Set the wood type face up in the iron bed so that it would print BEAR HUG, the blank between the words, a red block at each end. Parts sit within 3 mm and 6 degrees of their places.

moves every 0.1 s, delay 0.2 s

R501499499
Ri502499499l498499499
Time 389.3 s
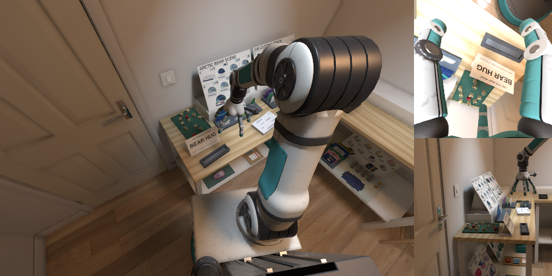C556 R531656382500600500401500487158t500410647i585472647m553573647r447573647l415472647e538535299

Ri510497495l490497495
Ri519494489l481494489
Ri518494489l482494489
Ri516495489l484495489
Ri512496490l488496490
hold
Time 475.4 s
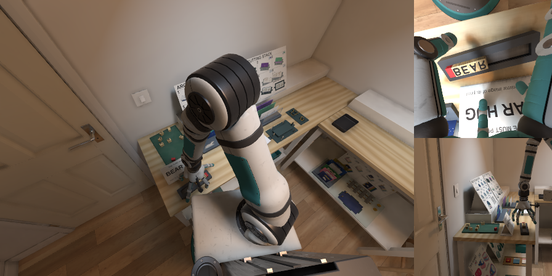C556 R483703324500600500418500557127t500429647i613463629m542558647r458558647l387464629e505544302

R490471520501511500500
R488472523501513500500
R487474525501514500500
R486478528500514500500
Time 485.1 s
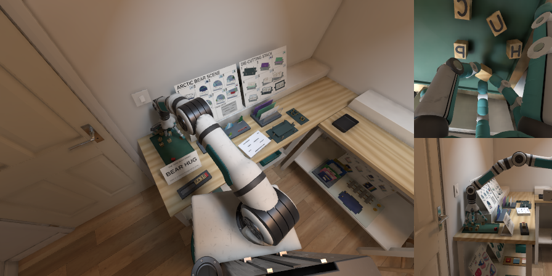C556 R437710406500600500514500599021t500481647i602467638m511515647r490514647l398467638e490595336

R507469466500469500500
R510470459500461500500i498500501r502499499
R514471453499456500500l496499497
R518472450499453500500
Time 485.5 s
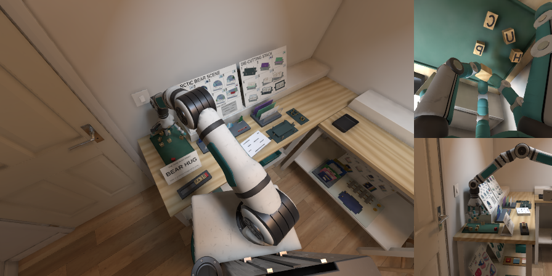C556 R439698398500600501486499599021t500481647i601467638m511515647r490514647l398467638e492579330

R521474447499451500500i499501501
R524476445500450499500
R527479445500450499500
R528482445499450499500
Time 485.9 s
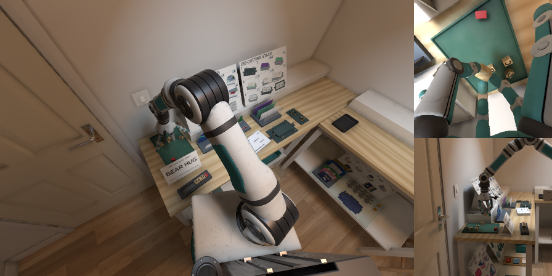C556 R446687377499600500426499567021t500481647i601467639m511515647r490514646l396467637e498559317

R530486445499450499500
R531490446499450500500
R532495447499451500500
R531499449499451499500
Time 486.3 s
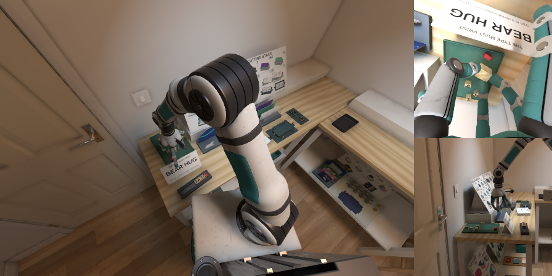C556 R457679354500600501400500499021t500481647i600468639m511515647r490514646l396466637e507544303

R530505453500450499500
R528511458500450500500
R524519465499450500500
R519526471499451499500
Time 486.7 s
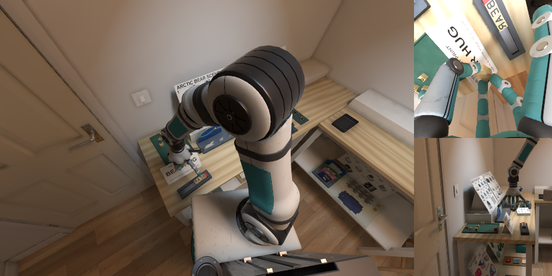C556 R470679332500600501426500432021t500481647i600468639m511515647r490514646l396466637e516536291

R514534480500454499500
R510539488500458500500
R506541495499465500500
R503538500500474500500
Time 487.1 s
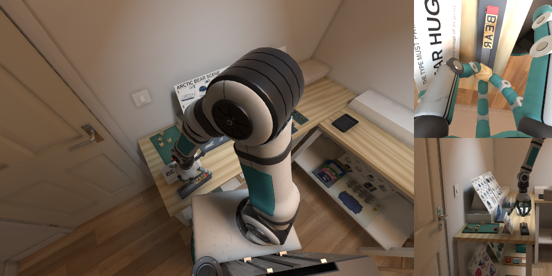C556 R477690320500600500489501401021t500481647i600468639m511515647r490514646l396466637e513537291

R501529501500486501500
R501518500500495501500
R501507499m496494497r502500500l499499499
R501501499
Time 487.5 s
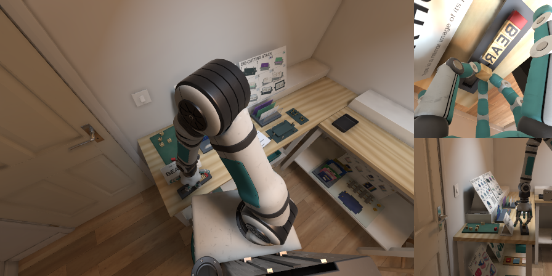C556 R479707319501600500528500404021t500481647i600468639m511515647r490514646l396466637e501546301

hold
hold
R502501501500499500500
R503504502
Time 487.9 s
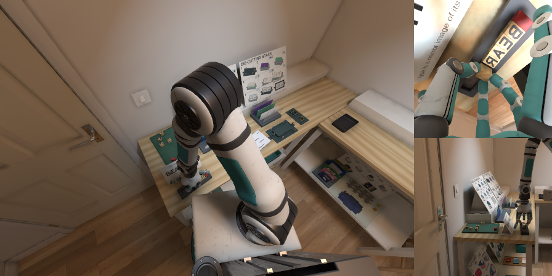C556 R479709319500600500529500404021t500481647i600468639m511516647r490514647l396466637e499547302

R503505501500499500500
R502505500
R502504500
R503502501
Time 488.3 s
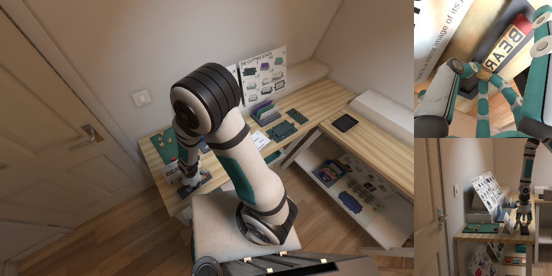C556 R480710319500600500530500405021t500481647i600468639m511516647r490514647l396466637e498549304

R503502501
R502502500
hold
R501500500
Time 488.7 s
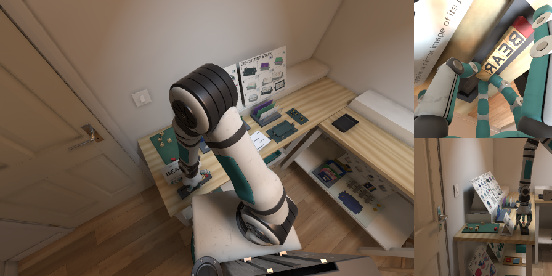C556 R480712320500600500530500405021t500481647i600468639m511516647r490514647l396466637e498550305

hold
Ri501499499m497494497
Rt500503499m498496498r501499499
Rt500501500i501500500m499499500r501500500l499500500
Rt500499500i500501500m500501500r500501500
Ri499501501r500501500
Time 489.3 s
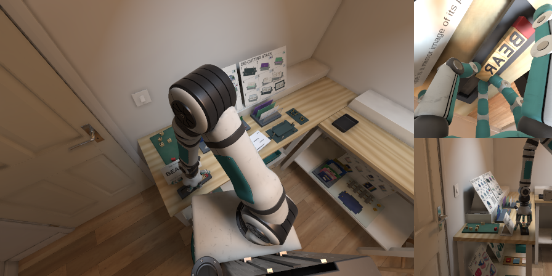C556 R480712320500600500530500405022t500481647i601467639m511516647r490514647l396466637e497550305

Rt500499500m501501500r499501500l500499500
Rt500499500r499501500l502500501
Rt500497500m503503500r498503500l502500501
Rt500494499i504498497m505506499r495507499l497500498
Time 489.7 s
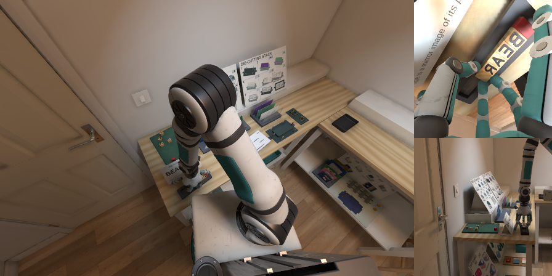C556 R480712320500600500531500405024t500480647i600468639m511517647r489515647l395466636e497550305

Rt500491499i508497494m507508499r494509499l493498494
Rt500489500i510496492m507508500r493510500l492498494
Rt500488500i508497493m506508500r493509500l495499495
Rt500488500i506498495m506509500r493509500l496499497
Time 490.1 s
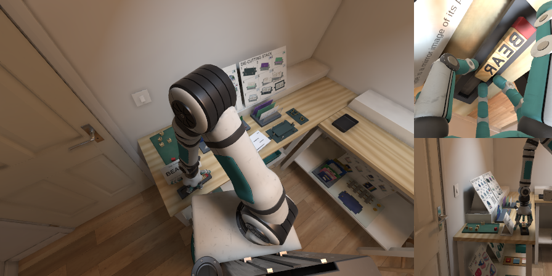C556 R480712320500600500531500405039t500473646i605466636m516523646r484522646l392465634e497550305

Rt500489500m506509500r493509500l496499496
Rt500489500m507510500r493510500
Rt500489500m507510500r493510500l497499497
Rt500488500m507510500r493510500
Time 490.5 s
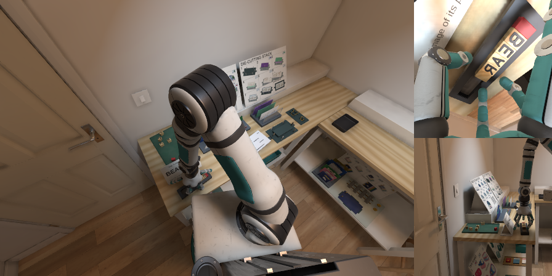C556 R480712320500600500531500405065t500458646i613463629m523532647r476532647l390464632e497550305

Rt500488500m507510500r493510500
Rt500489500m507510500r493510500
Rt500489500i500500499m507510500r493510500
Rt500491500m506508500r494508500
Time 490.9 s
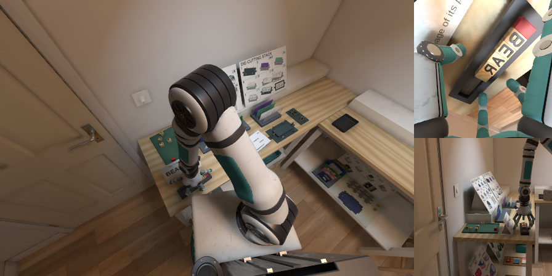C556 R480712320500600500531500405094t500444647i612464630m532544647r468544647l387463629e497550305

hold
Rt500498500i504499496r498503500
Ri504499496
R501498499
R501497499i504499496
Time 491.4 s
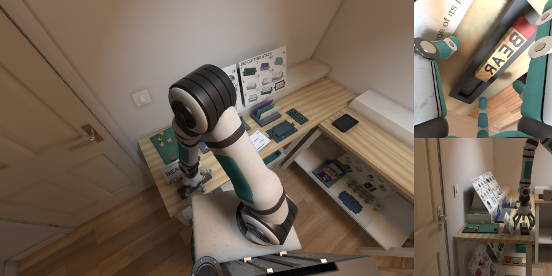C556 R480712320500600500531500405115t500434647i610464632m538553647r461553647l387463629e497550305

R501494499
R501491500
R501489500
R502486499500501500500
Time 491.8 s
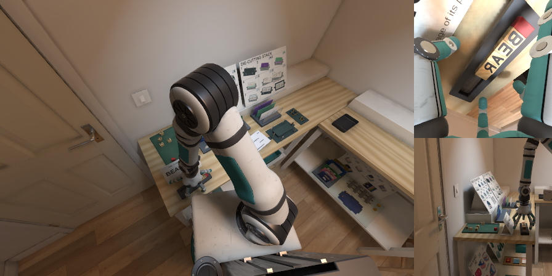C556 R480711320500600500531500405116t500434647i611464631m538553647r461553647l387463629e498549305

R501477499500505501500
R500468501500511501500
R498462503500517500500
R495461507500523500500
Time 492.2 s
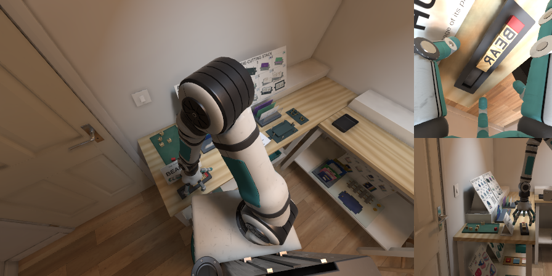C556 R480703320499600500525500403116t500434647i611464631m538553647r461553647l387463629e503544301

R491463513500529501500
R487467520500534501500
R482474527500539500500
R478480533499543500500
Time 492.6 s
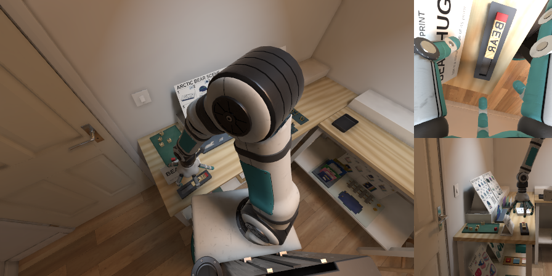C556 R477687325498600501488500401116t500434647i611464631m538553647r461553647l387463629e515536291

R475487538499547500500
R473493542500549500500
R471499545500549500500
R470503546500549500500
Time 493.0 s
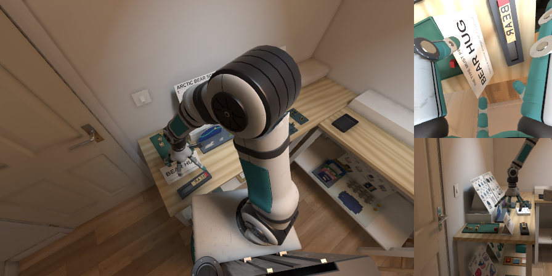C556 R467679339499600501430500429116t500434647i611464631m538553647r461553647l387463629e515537293

R469509547500549501500
R469513547501550501500
R470517546501550501500
R471520545501549501500
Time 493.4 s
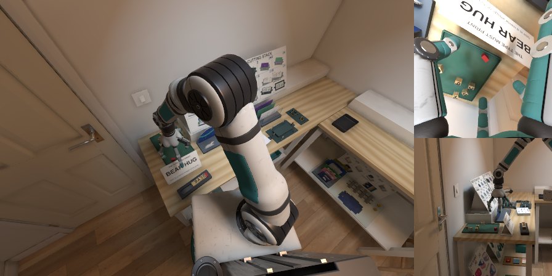C556 R454682359499600500400499494116t500434647i611464631m538553647r461553647l387463629e505546305

R472524542501547501500
R474526540501545501500
R477527537501542501500
R479527534501539501500
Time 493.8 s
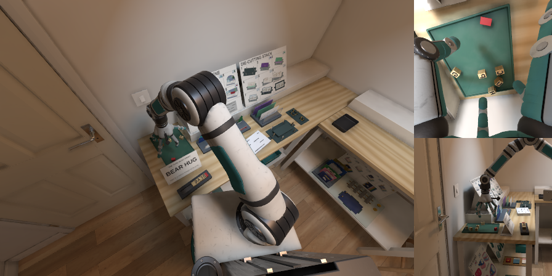C556 R441692378500600501421500561116t500434647i611464631m538553647r461553647l387463629e495561318

R481526529501535501500
R484524525501530502500
R488520520501524501500
R492514515501518501500
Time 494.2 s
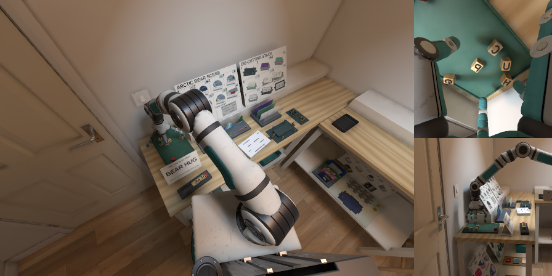C556 R432704393501600501466499594116t500434647i611464631m538553647r461553647l387463629e488581328

R495507507501510501500
hold
R501499499
hold
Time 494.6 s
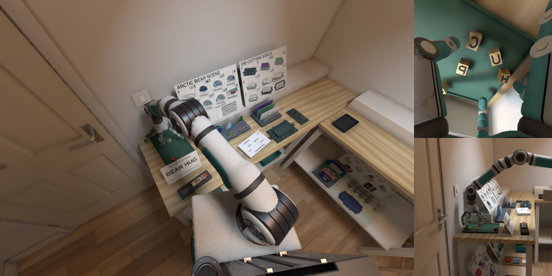C556 R428709398500600501488499599116t500434647i611464631m538553647r461553647l387463629e486592331

hold
R501502499
R501505499
R501508499
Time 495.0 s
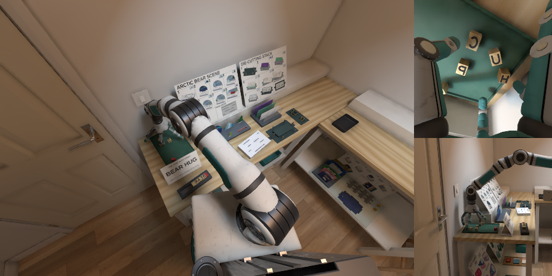C556 R429709398500600502487498599116t500434647i611464631m538553647r461553647l387463629e486592331

R501508499
R501507499
R501505499
hold
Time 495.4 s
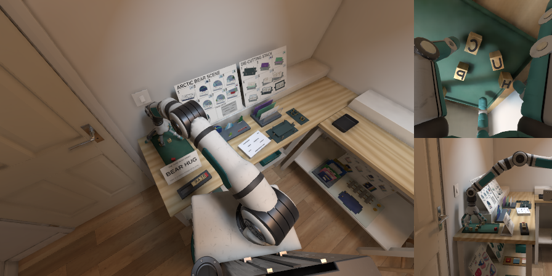C556 R429713398500600502487498599116t500434647i611464631m538553647r461553647l387463629e485595332

R501500500
hold
hold
R502498498t500502500i502499498m499499500r501499500
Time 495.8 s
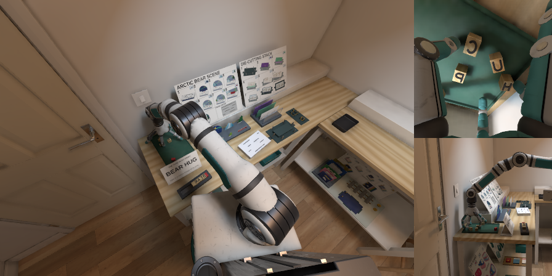C556 R428715398500600502487498599116t500434647i611464631m538553647r461553647l387463629e485596332

R504498497t500505500m497496500r503496500
R505498496t500509500m495493500r505493500
R507499496t500510500m494491500r506491500
R508499496t500508500m494491500r507491500
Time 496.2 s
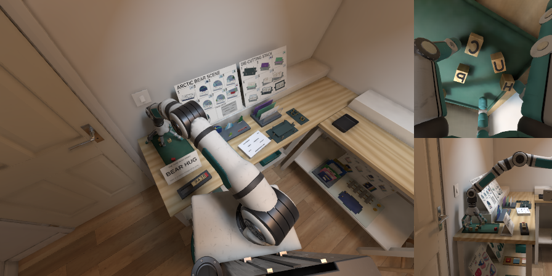C556 R429714398500600502487498599111t500437647i611464631m537551647r463551647l387463629e485595332

R509498495t500503500m497496500r503496500
R508498495t500504500m501501500r503496500
R508499495i501499499m498498500l501500501
R507499496t500505499i498500501m497497499r502497499l506502505
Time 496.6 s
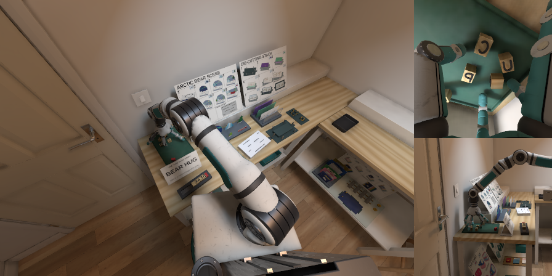C556 R432714396500600502487498599091t500446647i611464631m531543647r469543647l387463629e486592332

R506498497t500501500i502499498m498497500r501499500l500499500
R506499497l499500499
R505499497
Rl499500499
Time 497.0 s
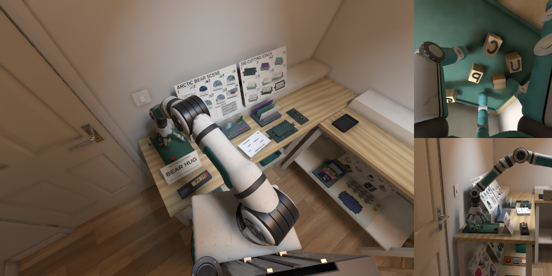C556 R434714395500600502487498599085t500450646i611464631m530541646r470541646l389464631e487590332

hold
hold
R499492501t500503500m498497500r502497500
R497486503t500507500m496494500r504494500
R497483503t500510500m494492500r506492500
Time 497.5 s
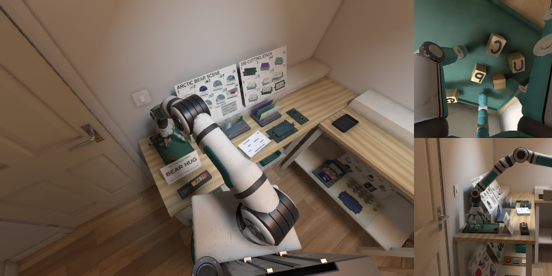C556 R435714394500600502487498599086t500449647i613463629m530541647r470541647l387464629e488589332

R498485502t500511500m493491500r507491500
R497490504500502500500t500511500m493490500r507490500
R496496506500504500500t500511500m493490500r507490500
R496500507500505500500t500502499m499499499r501498499
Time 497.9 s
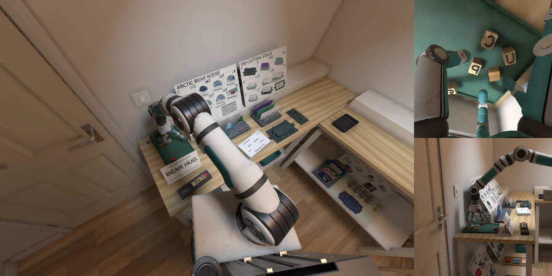C556 R434709396500600502487498599068t500458647i613463629m525534647r476534647l387464629e488587331

R496500508499505500500t500505499i497501502m497497499r503496499l503501503
R496499507499505500500t500502500i499500500m498498500r502498500l499500500
R496500506500504500500r503497500
R496499505500503500500t500503500i502500498m498497500r502497500
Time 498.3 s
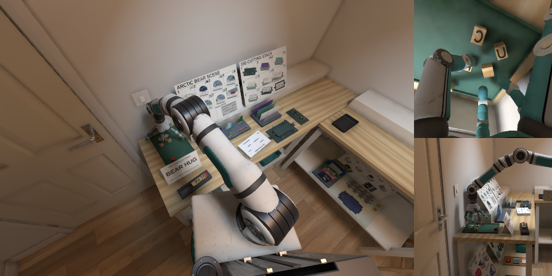C556 R432708399500600501494499600052t500466646i613463629m520528646r480527646l388464630e487591332

R497499504500503500500i501500500r501498499l501500500
R498499504500503501500t500504499i499501502m498497499r502497499l502500502
R498499503500502501500t500501500i500500501m499499500r500499500l499499499
R499499501500501500500t500502500i498501502m499498500r501499500l498499498
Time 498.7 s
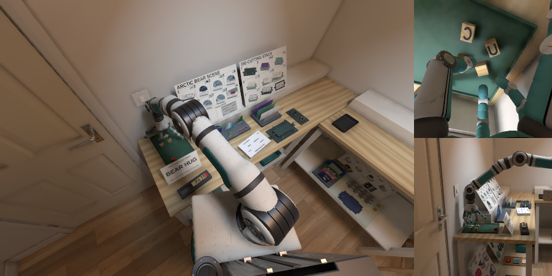C556 R430708402500600500499500600044t500470646i613463629m518524646r483523646l388464630e487595333

R500499500500501500500t500499501i500500499m500500501r499501501l497499497
Rt500502500i501500499m499498500r501499500l499500499
Rt500499500i503499497m501500500r500501500l499500499
hold
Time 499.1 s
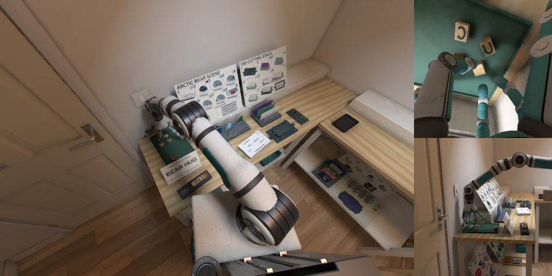C556 R429709403500600500501500600040t500472646i610464632m516523646r484522646l388464630e486597334

Rm500501500r499501500
R501500499t500501500m499499500r500499500
R501507499t500502500i502499498m499499500
R501515499t500503499i501500499m498498499r501498499l502501502
R501516499t500500501i502499498m499499500r500500501l499500500
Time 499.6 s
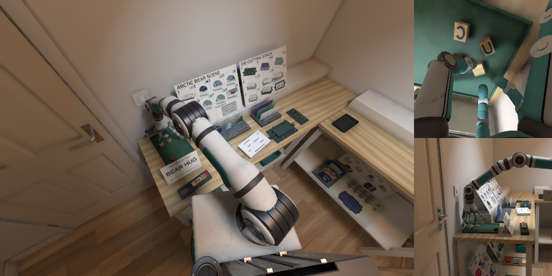C556 R429709403500600500502500600040t500472646i611464631m516522647r483523646l388463629e486597334

R501510499t500502500m498498500r502498500
R501504499t500502500i501499499m499498500r501499500l501500501
Rt500501500i501500498m500499500r500499500l500499500
Ri501500499r500499500l499500499
